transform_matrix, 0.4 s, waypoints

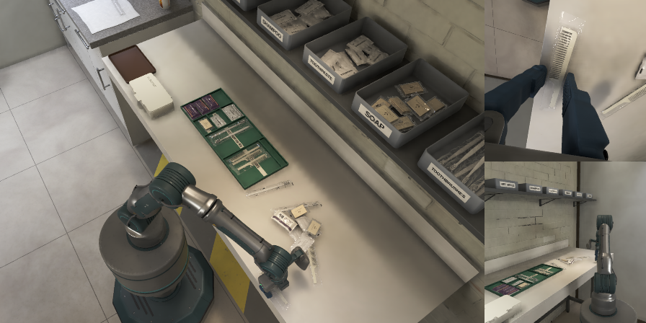R 307 -507 12, 11 0 -99, 99 1 11, 33. Base. Camera -62 -843 1422, 32 49 -81, 84 -55 0
matrix: -0.011 0.994 0.110 0.307 1.000 0.011 -0.003 -0.507 -0.004 0.110 -0.994 0.012; gripper: 0.033
base: 0.000 0.000 0.000

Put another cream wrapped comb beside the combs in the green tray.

matrix: -0.010 0.993 0.121 0.288 1.000 0.010 -0.001 -0.508 -0.002 0.121 -0.993 0.011; gripper: 0.034
